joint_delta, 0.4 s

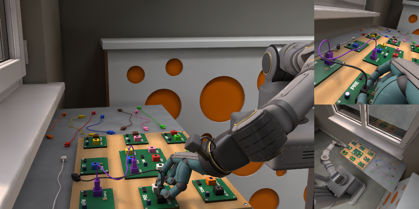R joints -86 78 -59 62 7 71 149, 472 335 838, 59 -1 -80, 8 -99 7, 3, tips 15 27 90, 16 48 92, 5 37 53. Torso joints 509. Base. Camera 572 908 1133, -16 -96 -22, -99 17 -1

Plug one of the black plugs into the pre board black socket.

R505514506491503497506497t502520488i503482487m500500500 B500500500
